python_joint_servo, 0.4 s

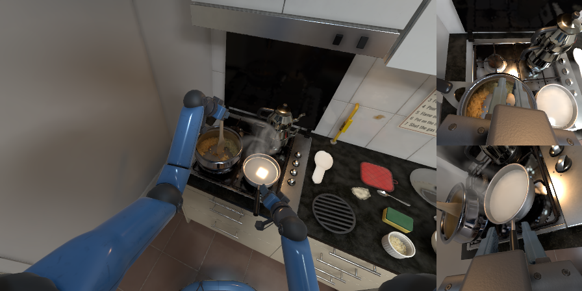R joints -1 -25 125 6 -45 37, 463 -197 201, 82 8 -57, -32 -76 -56, 42. L joints -15 40 79 18 -77 -23, 743 -26 365, 55 -45 -70, -64 -77 0, 14. Torso joints 839. Base. Head 0 50. Camera 107 0 911, 64 0 -77, 0 -100 0
right.servo_j([-0.009, -0.432, 2.182, 0.097, -0.792, 0.641])
right.gripper.move(0.042)
left.servo_j([-0.254, 0.702, 1.376, 0.315, -1.344, -0.393])
left.gripper.move(0.014)
torso.move(0.839)
base.move(0.000, 0.000, 0.000)
head.move(0.001, 0.872)

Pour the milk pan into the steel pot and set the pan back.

right.servo_j([-0.010, -0.433, 2.183, 0.096, -0.792, 0.642])
left.servo_j([-0.201, 0.748, 1.291, 0.354, -1.321, -0.451])
left.gripper.move(0.000)
head.move(0.004, 0.871)
